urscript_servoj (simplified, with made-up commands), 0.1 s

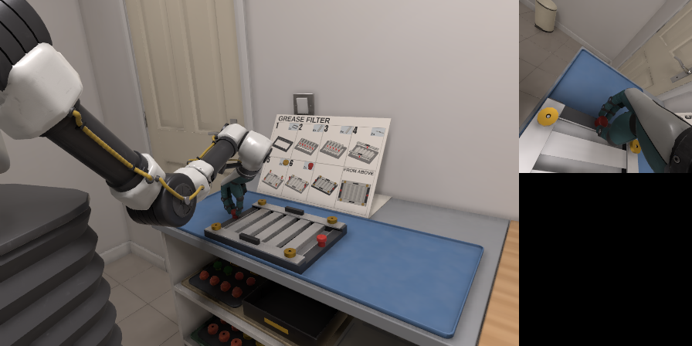R joints 33 4 72 35 -86 -59, 561 -165 895, 0 0 -100, 48 88 0, 14, tips 16 31 124, 24 61 125, 6 60 125, -10 43 56, -22 42 51. Torso joints 441. Base. Camera -228 -583 1284, 88 37 -30, 36 -93 -7
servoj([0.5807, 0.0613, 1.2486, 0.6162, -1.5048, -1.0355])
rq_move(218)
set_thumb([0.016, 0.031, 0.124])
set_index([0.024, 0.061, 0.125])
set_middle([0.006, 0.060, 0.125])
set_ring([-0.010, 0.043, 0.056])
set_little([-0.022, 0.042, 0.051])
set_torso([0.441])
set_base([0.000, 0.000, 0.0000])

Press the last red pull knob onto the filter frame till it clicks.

servoj([0.5801, 0.0593, 1.2121, 0.6151, -1.4774, -1.0544])
rq_move(255)
set_thumb([0.019, 0.064, 0.110])
set_index([0.021, 0.045, 0.119])
set_middle([0.005, 0.045, 0.118])
set_little([-0.021, 0.042, 0.051])
set_base([0.000, 0.000, 0.0002])
